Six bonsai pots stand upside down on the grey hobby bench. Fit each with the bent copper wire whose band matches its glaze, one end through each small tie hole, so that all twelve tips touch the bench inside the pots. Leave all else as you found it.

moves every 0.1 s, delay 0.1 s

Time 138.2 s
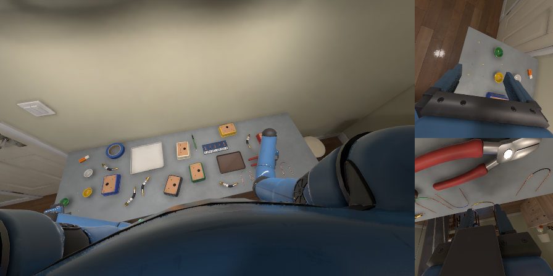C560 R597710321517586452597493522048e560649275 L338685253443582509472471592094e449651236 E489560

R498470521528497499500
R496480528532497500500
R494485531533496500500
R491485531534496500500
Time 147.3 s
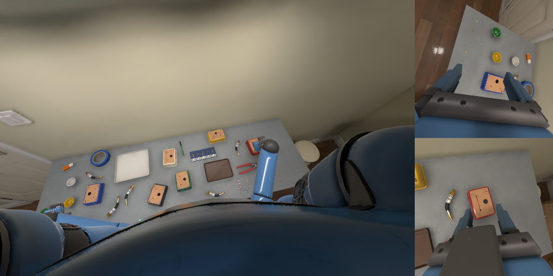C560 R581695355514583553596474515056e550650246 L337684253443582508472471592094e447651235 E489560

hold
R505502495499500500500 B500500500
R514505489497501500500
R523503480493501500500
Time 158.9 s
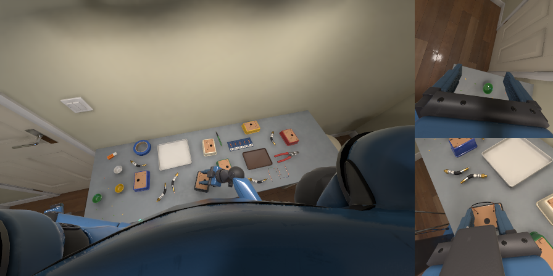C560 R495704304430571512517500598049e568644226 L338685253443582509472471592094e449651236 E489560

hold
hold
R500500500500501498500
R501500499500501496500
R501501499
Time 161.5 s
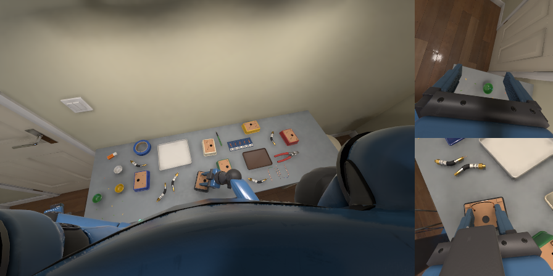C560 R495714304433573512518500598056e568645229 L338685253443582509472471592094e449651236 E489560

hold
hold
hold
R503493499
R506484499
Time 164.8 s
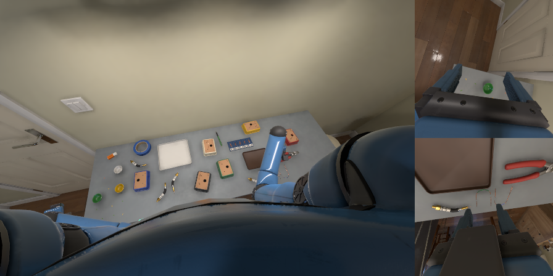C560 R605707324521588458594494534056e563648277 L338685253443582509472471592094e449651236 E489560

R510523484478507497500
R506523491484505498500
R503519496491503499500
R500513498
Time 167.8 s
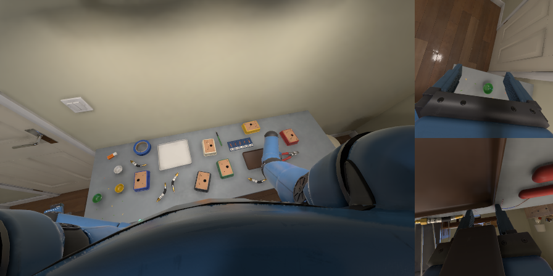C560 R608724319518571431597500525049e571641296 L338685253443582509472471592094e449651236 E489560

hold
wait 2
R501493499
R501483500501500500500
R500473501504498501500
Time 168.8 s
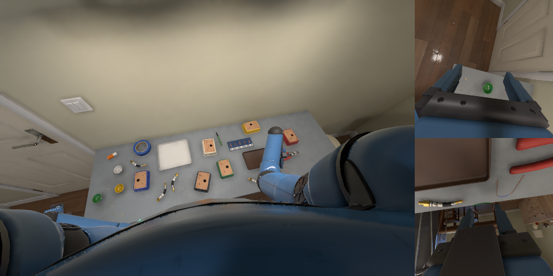C560 R607708321520582446594500533049e563648279 L338685253443582509472471592094e449651236 E489560

R490481521525485506500
R487485525525484506500
R484488527525482506500
R479488529525481505500
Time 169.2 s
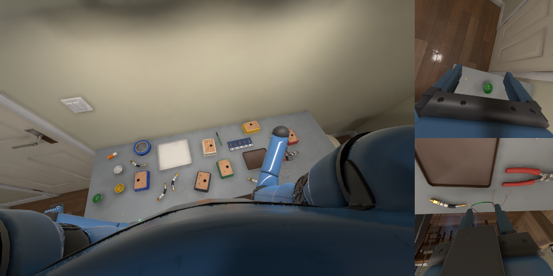C560 R601700331520597484584492553049e558651265 L338685253443582509472471592094e449651236 E489560

R473486530524480505500
R462486527521478505500
R452488523516476505500
R445493519511475505500
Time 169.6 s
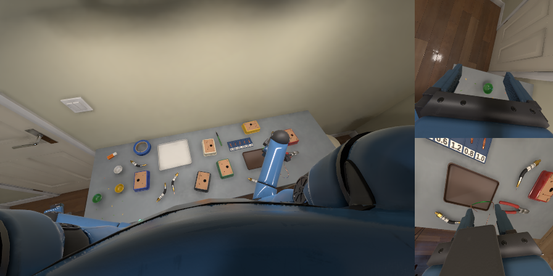C560 R587695343511597522565477572049e553651255 L338685253443582509472471592094e449651236 E489560

R442498515507474506500
R440502510503474508500
R440505505500474511500
R443507495496474514500
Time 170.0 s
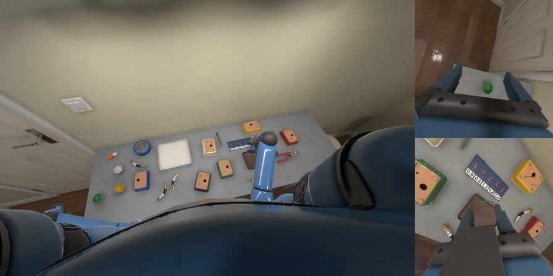C560 R562694348491595530536475590049e553651253 L338685253443582509472471592094e449651236 E489560

R449508484492475516500
R457506475490476519500
R464504468490477521500
R470503464490478523500
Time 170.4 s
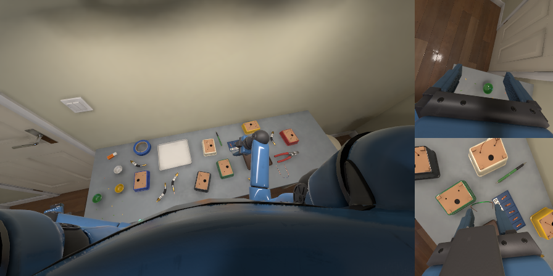C560 R541697340459591511505490599049e554651255 L338685253443582509472471592094e449651236 E489560

R475502461491479523500
R482504467493483520500
R489511479495488514500
R494513490497493508500
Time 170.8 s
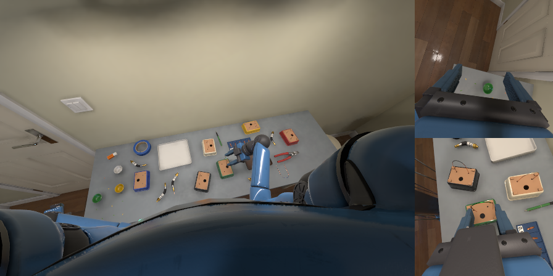C560 R531699326434574486478499598049e554651256 L338685253443582509472471592094e449651236 E489560

R498511496498497503500
R500508499
hold
R500501500
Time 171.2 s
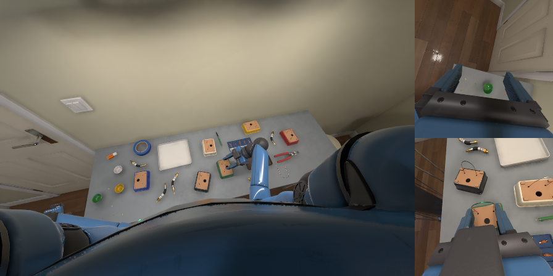C560 R530703324432571482474500597049e554651257 L338685253443582509472471592094e449651236 E489560

hold
hold
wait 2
R500501499500501499500
R501502499501501497500
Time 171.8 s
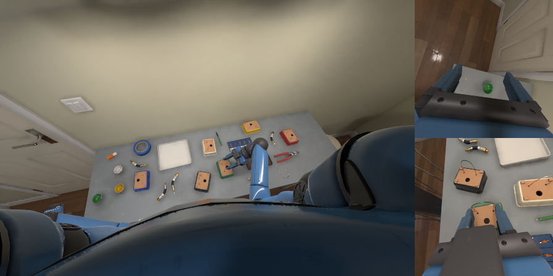C560 R530703324432571482474500597049e554651257 L338685253443582509472471592094e449651236 E489560

R501503499
R500503499
R500503500
R500503501
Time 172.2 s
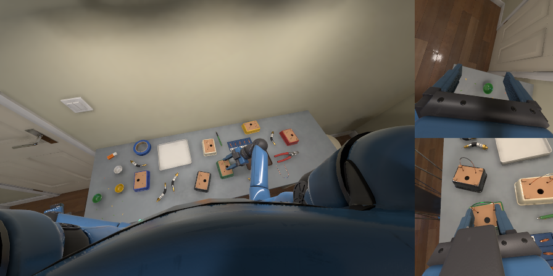C560 R530705324433573483475500597049e554651256 L338685253443582509472471592094e449651236 E489560

R500503501
R500503500
hold
hold
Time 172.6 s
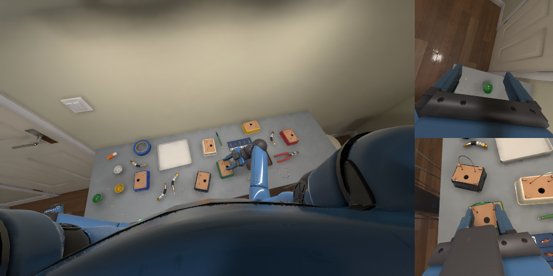C560 R530706324433573483475500597049e554651257 L338685253443582509472471592094e449651236 E489560

hold
R500503500
R500507500
R500511500
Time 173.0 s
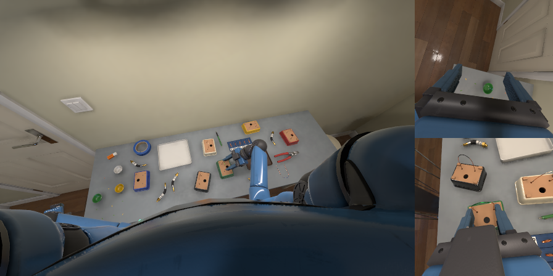C560 R530708324433573483475500597049e554651257 L338685253443582509472471592094e449651236 E489560

R500513499
R500512500
R500510500
R500507500
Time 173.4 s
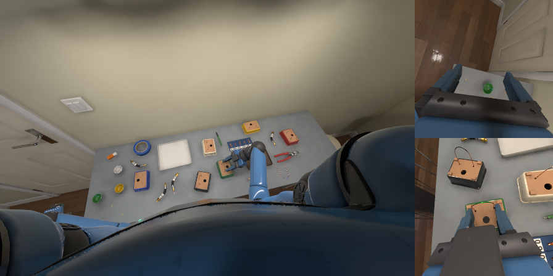C560 R530713324433572483475500597049e554651258 L338685253443582509472471592094e449651236 E489560

R500504500
hold
R501500500500501500507
hold
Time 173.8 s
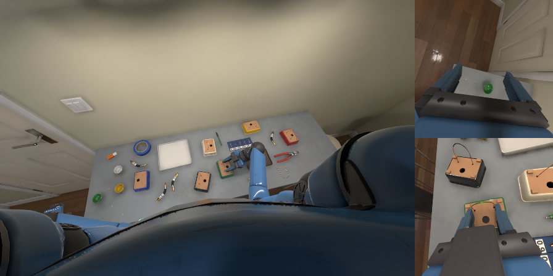C560 R530714324433572483475500597049e554651258 L338685253443582509472471592094e449651236 E489560

R500500500500500500500
hold
hold
hold
R503493500
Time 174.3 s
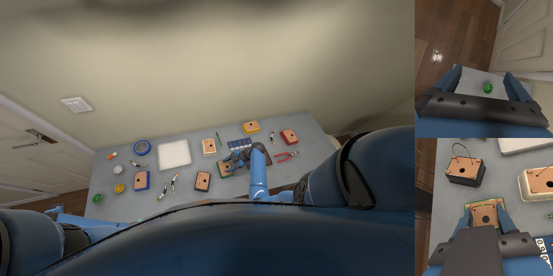C560 R530714324433572483475500597056e554651258 L338685253443582509472471592094e449651236 E489560

R506484501
R509474502499502499500
R512469505499505496500
R512476512498514491500
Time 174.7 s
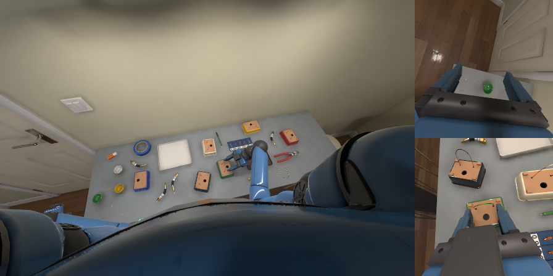C560 R534705325434573484478501598056e554651257 L338685253443582509472471592094e449651236 E489560

R511486520497524486500
R511493525498529485500
R512496528500530486500
R512497529502531488500
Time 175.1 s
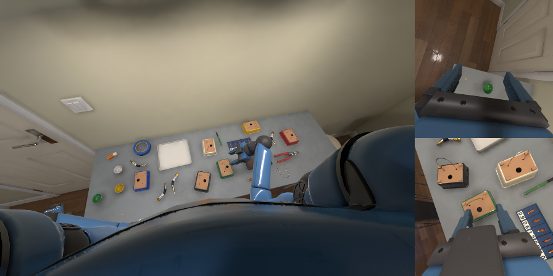C560 R539700334448585504515505599056e553651253 L338685253443582509472471592094e449651236 E489560

R513497529503532490500
R515498527504532492500
R516498527506532494500
R518497526507533496500
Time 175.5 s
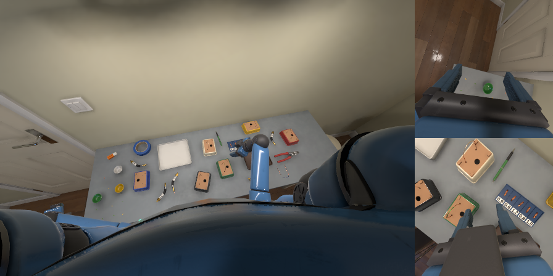C560 R545699347469591528559495581056e553651250 L338685253443582509472471592094e449651236 E489560

R521497525506533498500
R524497524506533500500
R526497522507533502500
R528497518507533505500
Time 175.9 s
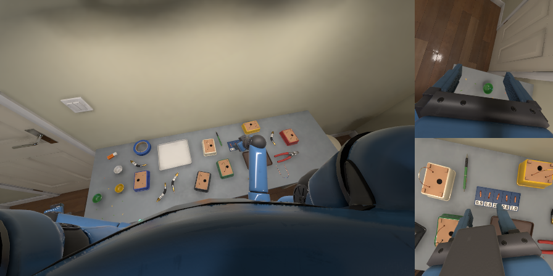C560 R554697358490587548590488541056e553651250 L338685253443582509472471592094e449651236 E489560

R531496514506532507500
R534496508505532508500
R535496502504532510500
R535497497504531512500
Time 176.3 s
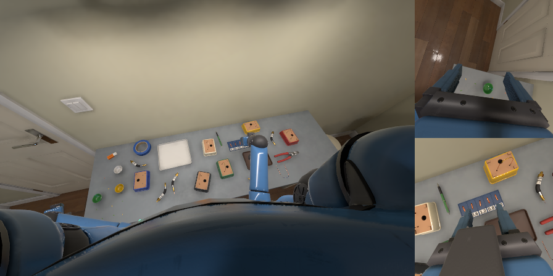C560 R568696363506583556600497493056e553651251 L338685253443582509472471592094e449651236 E489560

R535497494504531512500
R535498492503531513500
R534498491503530513500
R534499490504530513500
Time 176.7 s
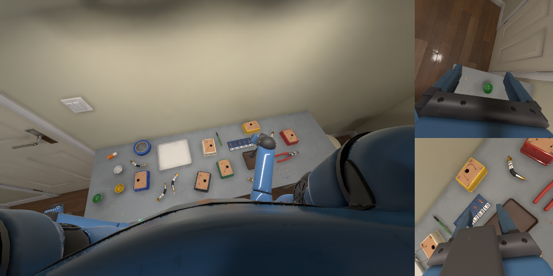C560 R584695360516582555584518449056e552651252 L338685253443582509472471592094e449651236 E489560

R534499489505530513500
R534500488505530514500
R533501486504529516500
R532502485505528517500
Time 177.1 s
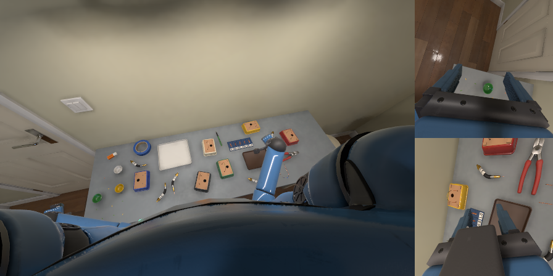C560 R599695355522583552547537420056e552651253 L338685253443582509472471592094e449651236 E489560

R530503484505528517500
R527505481505527518500
R524507478506526519500
R520509476507525520500
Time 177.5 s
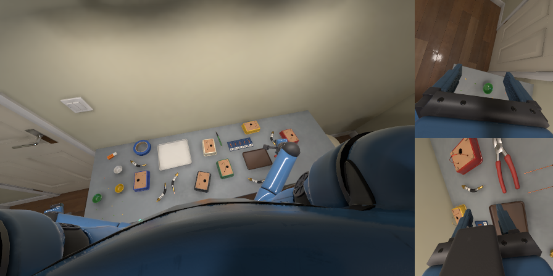C560 R611696347520585549499550414056e552651254 L338685253443582509472471592094e449651236 E489560

R516510475507524521500
R513511474507524522500
R510512474507523523500
R509513474507521524500
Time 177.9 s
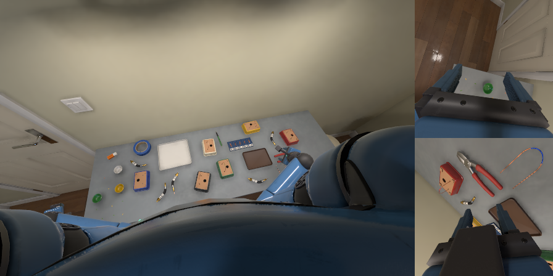C560 R618701336510584553452551429056e550651254 L338685253443582509472471592094e449651236 E489560

R508514475507520525500
R508515476507520526500
R509516478507519526500
R509518480506518527500
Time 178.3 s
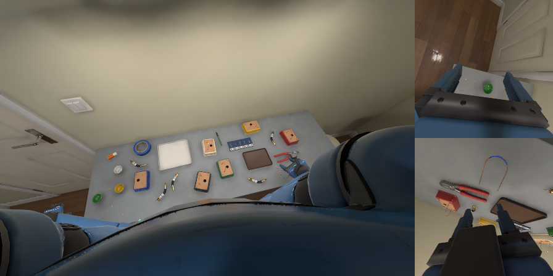C560 R622708325496579561417531454056e553651257 L338685253443582509472471592094e449651236 E489560

R509520482505516526500
R506521488503511519500
R503521494501506512500
R501517498500503505500
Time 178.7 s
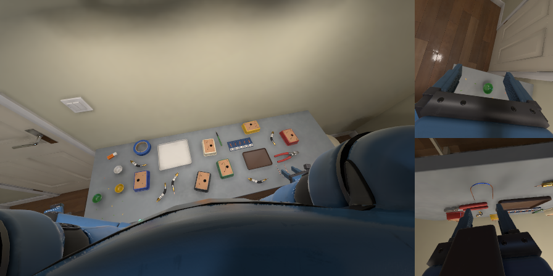C560 R625716319483571569403502474056e562651259 L338685253443582509472471592094e449651236 E489560

R501511500
R500506500
R500502500
hold
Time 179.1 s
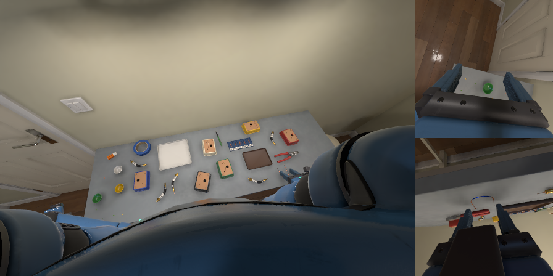C560 R625721319483570569403500476056e563651259 L338685253443582509472471592094e449651236 E489560

hold
hold
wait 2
R499504500
R499507501
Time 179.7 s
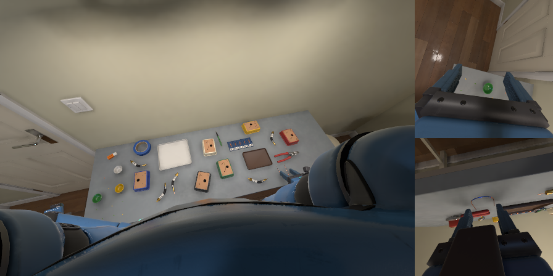C560 R625722319483571569403500476056e563651260 L338685253443582509472471592094e449651236 E489560

R500506501500501500500
R501504500
R500503500
R500502500
